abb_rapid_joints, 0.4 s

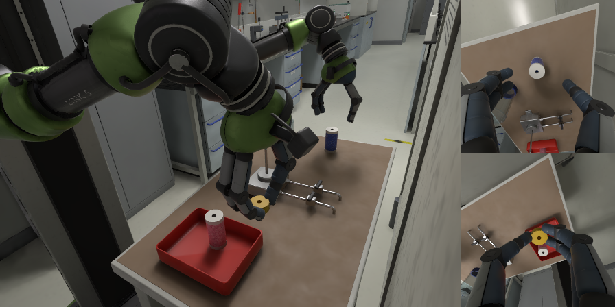R joints -24 32 78 32 -85 129, 609 83 177, 0 0 -100, -18 -98 0, 15, tips 0 -17 144, 12 14 146, -12 17 146. L joints 47 19 89 32 -84 127, 490 572 121, 0 0 -100, 99 -16 0, 80, tips 0 49 146, 12 -47 147, -12 -48 147. Torso joints 730. Camera 797 -148 410, -63 62 -47, 73 68 -9
T_ROB_R: MoveAbsJ [-24.3,31.6,78.0,32.2,-85.0,128.8], vmax, fine, tool0;
T_ROB_R: g_MoveTo 15.1;
T_ROB_R: Set_thumb [0.0,-16.8,144.5];
T_ROB_R: Set_index [11.5,14.0,146.0];
T_ROB_R: Set_middle [-11.5,16.9,145.8];
T_ROB_L: MoveAbsJ [46.9,18.7,88.8,32.4,-83.5,127.0], vmax, fine, tool0;
T_ROB_L: g_MoveTo 79.6;
T_ROB_L: Set_thumb [0.0,48.9,145.5];
T_ROB_L: Set_index [11.5,-47.4,146.8];
T_ROB_L: Set_middle [-11.5,-48.1,146.6];
Set_torso [730.0];

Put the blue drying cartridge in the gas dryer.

T_ROB_R: g_MoveTo 0.7;
T_ROB_R: Set_thumb [0.0,-1.7,138.4];
T_ROB_R: Set_index [11.5,2.3,141.3];
T_ROB_R: Set_middle [-11.5,1.2,139.1];
T_ROB_L: MoveAbsJ [46.9,18.3,87.7,32.5,-82.1,126.2], vmax, fine, tool0;
T_ROB_L: g_MoveTo 63.2;
T_ROB_L: Set_thumb [0.0,38.9,145.5];
T_ROB_L: Set_index [11.5,-37.4,146.8];
T_ROB_L: Set_middle [-11.5,-38.1,146.6];
